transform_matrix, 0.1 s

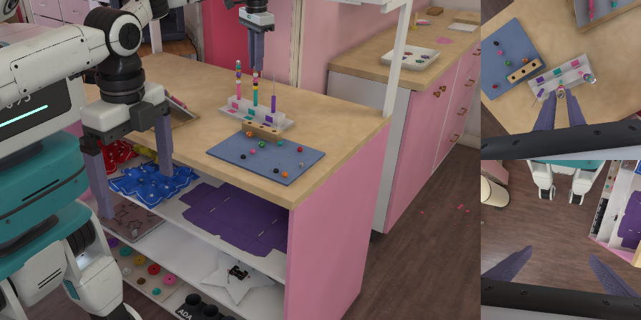R 371 37 235, 0 0 -100, 0 100 0, 128. L 150 767 181, 0 0 -100, -89 46 0, 21. Base. Camera 853 -380 665, -47 71 -52, 84 55 -1
right matrix: -1.000 0.000 0.000 0.371 0.000 1.000 0.000 0.037 0.000 0.000 -1.000 0.235; gripper: 0.128
left matrix: -0.460 -0.888 0.002 0.150 -0.888 0.460 0.004 0.767 -0.005 0.000 -1.000 0.181; gripper: 0.021
base: 0.000 0.000 0.000

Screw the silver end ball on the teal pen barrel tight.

right matrix: -1.000 0.001 0.000 0.371 0.001 1.000 0.000 0.037 0.000 0.000 -1.000 0.235
left matrix: -0.429 -0.903 0.002 0.150 -0.903 0.429 0.004 0.767 -0.005 0.000 -1.000 0.181; gripper: 0.028
